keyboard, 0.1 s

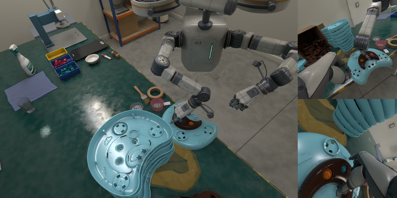R 98 847 590, -10 96 27, -92 1 -40, 72, tips 15 -12 123, 15 106 124, 6 43 74, -10 41 66, -22 39 60. L 333 683 540, -26 94 20, 88 15 45, 0, tips 15 -39 124, 17 -51 125, 6 -44 69, -10 -41 61, -21 -40 55. Camera 904, -7 74 66, 99 10 0

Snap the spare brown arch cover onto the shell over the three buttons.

R> a5 r10 L> a5 f3 w2 e1
